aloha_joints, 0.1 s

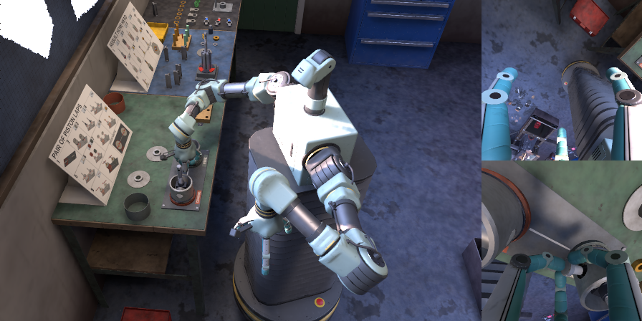R joints 53 45 -63 116 117 -136 -140, 415 -254 56, -4 -12 -99, -29 -95 12, 11, tips 0 -3 129, 18 8 131, -17 8 131. L joints 136 73 -99 123 -117 147 -49, 304 368 385, 0 0 -100, 72 -70 0, 142, tips 0 82 147, 71 -41 147, -71 -41 147. Torso joints 389. Base. Camera 551 954 1390, -20 -65 -73, -96 27 2
[2.381, 1.281, -1.719, 2.144, -2.048, 2.563, -0.848, 1.00, 0.000, 0.082, 0.147, 0.071, -0.041, 0.147, -0.071, -0.041, 0.147, 0.927, 0.794, -1.094, 2.026, 2.038, -2.377, -2.440, 0.08, 0.000, -0.003, 0.129, 0.018, 0.008, 0.131, -0.017, 0.008, 0.131, 0.389, 0.000, 0.000, 0.000]

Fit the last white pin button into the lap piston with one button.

[2.382, 1.281, -1.719, 2.145, -2.048, 2.563, -0.848, 1.00, 0.000, 0.082, 0.147, 0.071, -0.041, 0.147, -0.071, -0.041, 0.147, 1.019, 0.755, -1.253, 1.977, 2.103, -2.461, -2.319, 0.00, 0.000, -0.002, 0.128, 0.007, 0.007, 0.126, -0.006, 0.006, 0.125, 0.389, 0.000, 0.000, 0.000]
